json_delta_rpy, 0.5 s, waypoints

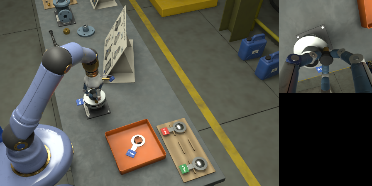R 397 272 144, 0 -1 -100, -77 -64 1, 25, tips 0 -19 146, 19 10 146, -19 11 146. Base. Camera 284 -742 1222, 22 65 -73, 95 -32 0

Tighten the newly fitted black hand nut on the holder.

{"arm": {"position": {"x": 0.3, "y": -0.7, "z": 0.8}, "rotation": {"roll": -0.1, "pitch": -0.6, "yaw": -47.2}, "grip": 0.08, "thumb": {"thumb_x": 0.0, "thumb_y": 12.7, "thumb_z": -7.0}, "index": {"index_x": -18.7, "index_y": -10.3, "index_z": -10.0}, "middle": {"middle_x": 19.0, "middle_y": -10.7, "middle_z": -11.1}}, "base": {"forward": -0.1, "left": 0.0, "turn_left": 0.0}}
